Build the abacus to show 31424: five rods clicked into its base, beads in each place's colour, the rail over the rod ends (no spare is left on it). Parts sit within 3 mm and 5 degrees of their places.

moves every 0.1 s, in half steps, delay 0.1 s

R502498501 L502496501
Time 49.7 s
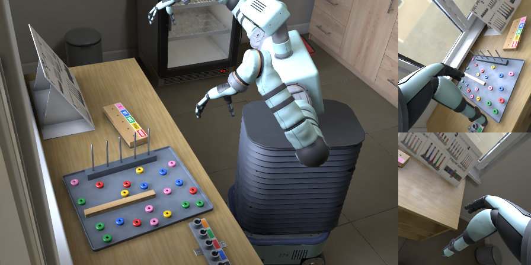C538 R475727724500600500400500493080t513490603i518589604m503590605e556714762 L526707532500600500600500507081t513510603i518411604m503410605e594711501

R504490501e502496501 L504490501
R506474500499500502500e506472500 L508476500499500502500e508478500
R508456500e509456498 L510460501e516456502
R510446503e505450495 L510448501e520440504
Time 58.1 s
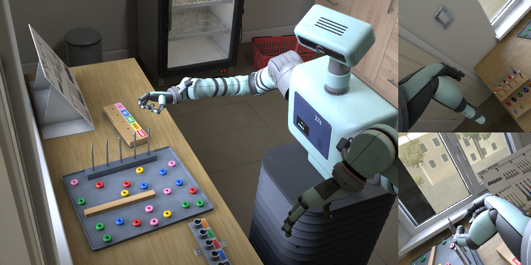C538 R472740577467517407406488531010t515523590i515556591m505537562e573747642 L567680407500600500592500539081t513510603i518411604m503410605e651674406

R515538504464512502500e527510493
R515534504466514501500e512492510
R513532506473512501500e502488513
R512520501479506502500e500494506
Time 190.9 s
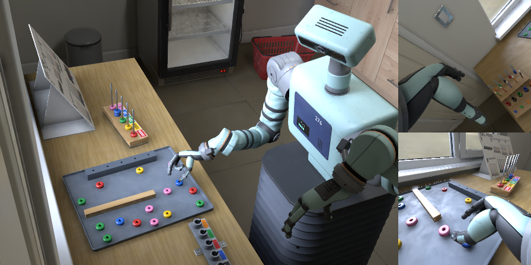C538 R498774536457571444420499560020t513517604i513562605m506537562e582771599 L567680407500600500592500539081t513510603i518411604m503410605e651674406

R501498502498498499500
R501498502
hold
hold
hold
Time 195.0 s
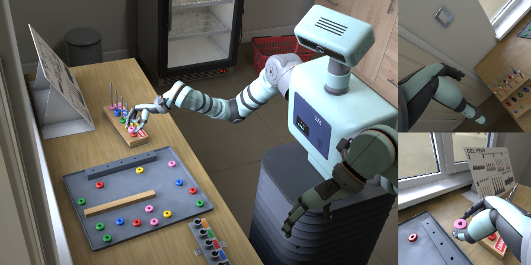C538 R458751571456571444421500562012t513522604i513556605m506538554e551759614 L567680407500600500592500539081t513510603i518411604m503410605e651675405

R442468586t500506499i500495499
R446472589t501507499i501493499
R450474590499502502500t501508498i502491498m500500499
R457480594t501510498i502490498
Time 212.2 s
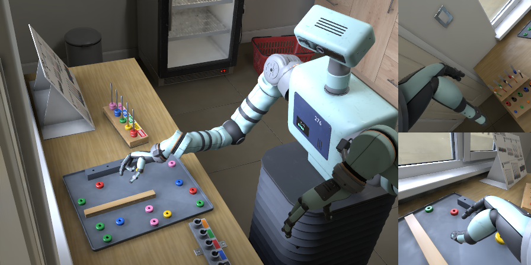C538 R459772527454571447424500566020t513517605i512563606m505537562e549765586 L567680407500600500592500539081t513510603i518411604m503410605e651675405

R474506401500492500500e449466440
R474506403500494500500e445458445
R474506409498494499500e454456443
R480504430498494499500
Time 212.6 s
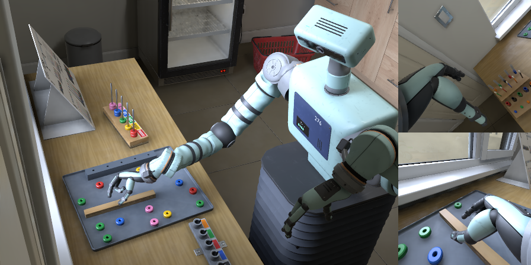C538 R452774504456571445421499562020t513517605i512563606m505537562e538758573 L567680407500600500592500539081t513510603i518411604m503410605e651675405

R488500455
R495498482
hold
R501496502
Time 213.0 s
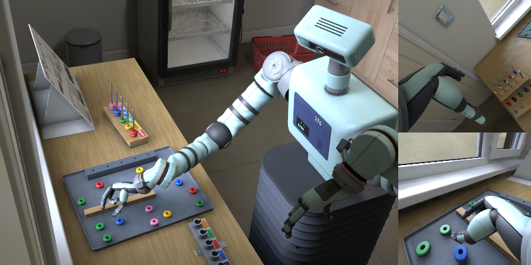C538 R450774495458571444420500560020t513517605i512563606m505537562e534752564 L567680407500600500592500539081t513510603i518411604m503410605e651675405

hold
R498498499
R489506487
R480516474
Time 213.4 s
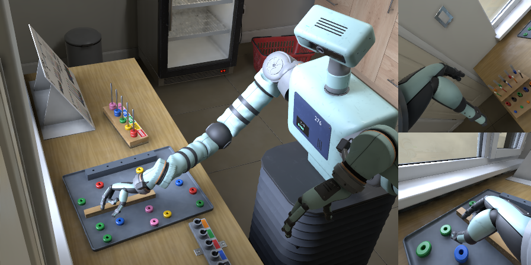C538 R449775495458571443420500560020t513517605i512563606m505537562e534752564 L567680407500600500592500539081t513510603i518411604m503410605e651675405

R479522471500498500500
R480526474
R486524484
R494520492
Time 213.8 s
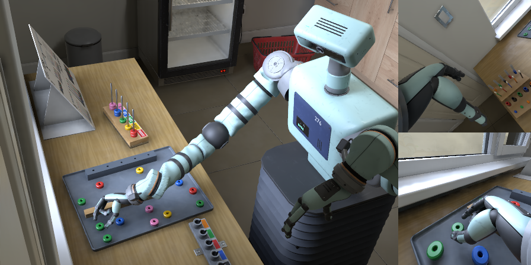C538 R445780489458571443420500559020t513517605i512563606m505537562e530746557 L567680407500600500592500539081t513510603i518411604m503410605e651675405

R498510499
hold
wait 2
Rt499506500i500494500
hold
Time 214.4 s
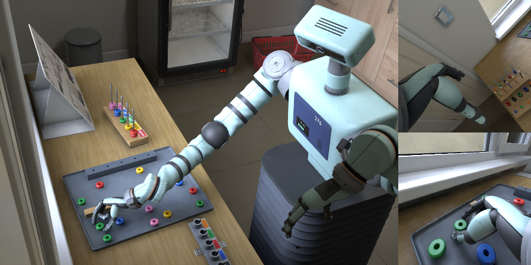C538 R444783487458571443419500559020t513517605i513562606m505537562e530744554 L567680407500600500592500539081t513510603i518411604m503410605e651675405

Ri500494500
Rt500505500i500493500
Rt500505500i500493500
Rt501503499i501495499
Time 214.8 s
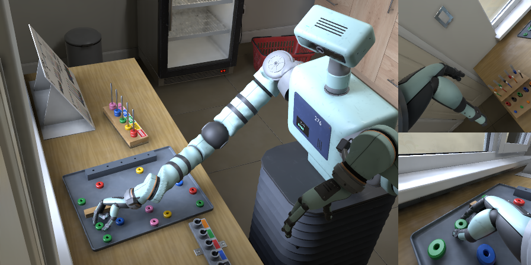C538 R444783487458571443420500559012t512522605i513558606m505537562e530744554 L567680407500600500592500539081t513510603i518411604m503410605e651675405

Rt501508498i502490497m500500499
Rt501511496i502487495m500500497
R503486503t500507498i500493498
R503462505t500506498i500495498m500500497
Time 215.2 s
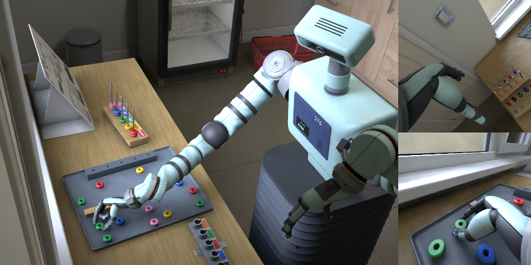C538 R444783487458571443419500559011t513523605i513555606m505537561e530744554 L567680407500600500592500539081t513510603i518411604m503410605e651675405

R502442523499504502500i500496499m500500497
R502434551499508502500e499518539
R502436573500512500500t501507499i501494499m500500497
R502440588500514500500t501508498i501492498e502522552
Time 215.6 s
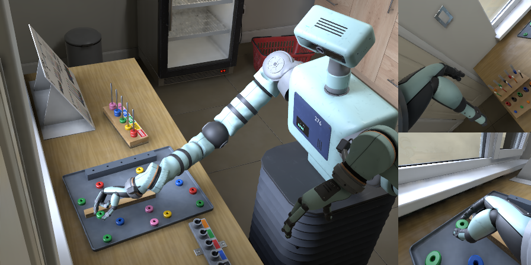C538 R444772492456570444421500562010t513523604i513555605m505537557e530747560 L567680407500600500592500539081t513510603i518411604m503410605e651675405

R502446594500514500500t501509498i502490498m500500498e503520555
R502454596500514500500t501510497i502489497m500500498e506518552
R503460601500514500500t501512497i502488496
R502466602500514500500i501488496m500501498
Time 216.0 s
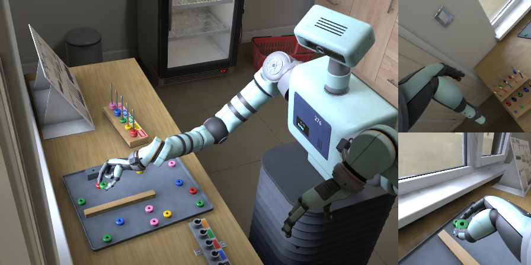C538 R444761512451570449428500569009t513524604i514555605m505537555e531752572 L567680407500600500592500539081t513510603i518411604m503410605e651675405

R501470604500514500500
R503474605500514500500e511512549
R503476607500514500500e509508550
R501476606500516500500e510508546
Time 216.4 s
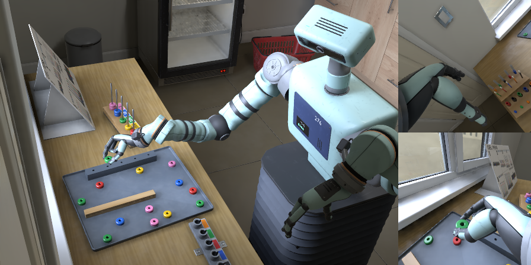C538 R445755535446570454435500576009t513524604i513554605m505538553e535756582 L567680407500600500592500539081t513510603i518411604m503410605e651675405

R501476604500516500500e511506543
R501476604500514500500e511502543
R501476604500514500500e508500544
R503476605500514500500t501511497i501491497e508498544
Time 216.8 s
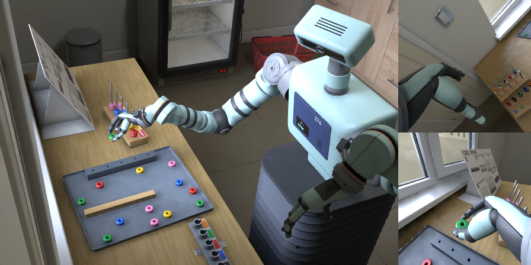C538 R445750557441570459443500582010t513524604i513554605m505538553e537757592 L567680407500600500592500539081t513510603i518411604m503410605e651675405

R503478605502514501500t501509498i501492498e507496541
R501478604502514501500t500508498i501494498e507494541
R503482605500514500500t500506499i501495499e507492541
R503486605500516500500t500505499i501496499m500500501e510492544
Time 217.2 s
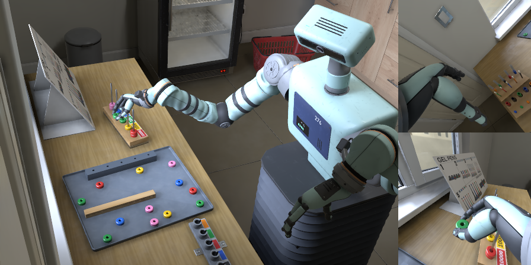C538 R445745580438570466452500588010t513524604i513555605m505538553e540757602 L567680407500600500592500539081t513510603i518411604m503410605e651675405

R503490605500514500500e512490545
R502496602500514500500e515490544
R502500588500512500500m500500501
R502502565502508501500
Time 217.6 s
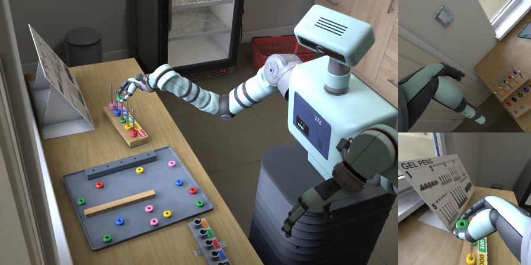C538 R445744603434570472461501592010t512523604i513555605m505538553e543755612 L567680407500600500592500539081t513510603i518411604m503410605e651674405

R502500538502506501500
R502498515
hold
hold
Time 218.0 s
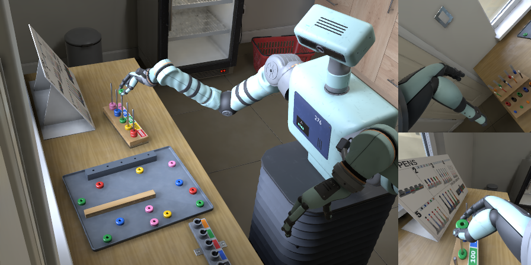C538 R445744613433570476465500594010t512523604i513555605m505538554e544754616 L567680407500600500592500539081t513510603i518411604m503410605e651674405

hold
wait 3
R502498499
hold
hold
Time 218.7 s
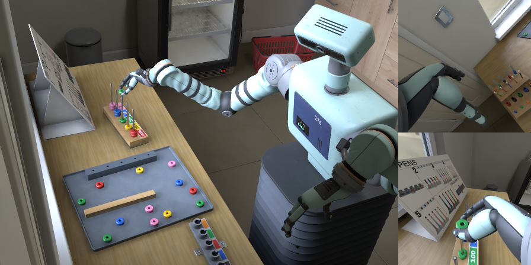C538 R446744613433570476466500594010t512523604i513555605m505538554e544754616 L567680407500600500592500539081t513510603i518411604m503410605e651674405

hold
R501502498
R497508497
R499514498
R500520500
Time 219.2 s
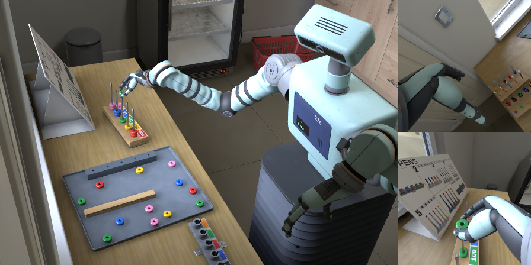C538 R445746612433570476466500594010t512523604i513555605m505538554e545754616 L567680407500600500592500539081t513510603i518411604m503410605e651674405

R502530501
R502542501e516506509
R502560501e522508510
R502574501e526512505
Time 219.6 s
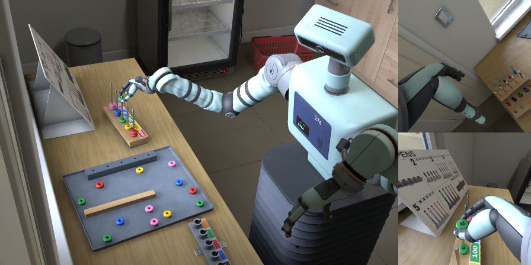C538 R445753612433570476466500594010t512524604i513556605m505538554e547756617 L567680407500600500592500539081t513510603i518411604m503410605e651674405

R502574501e522512502
R502564501e517508499
R502544501t501505499e511506499
R502524501
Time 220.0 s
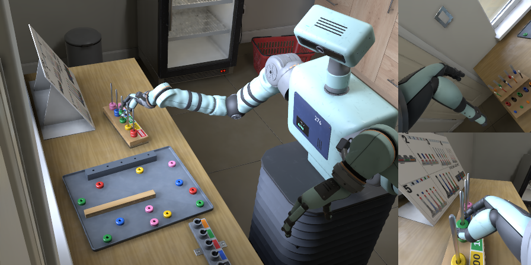C538 R445769612433571476466500594010t512524604i513556605m505538554e552758617 L567680407500600500592500539081t513510603i518411604m503410605e651674405

R502510501
R502500501
hold
hold
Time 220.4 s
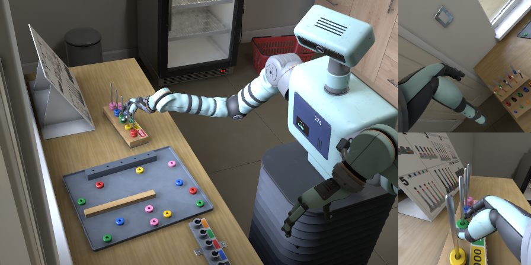C538 R445772612433570476466500594010t513524604i513556605m505538554e553759617 L567680407500600500592500539081t513510603i518411604m503410605e651675405

R502498501t501503499i500496499
R502500501t500501500i500499500
Rt500499500i500501500
R504498501t500499500i500501500
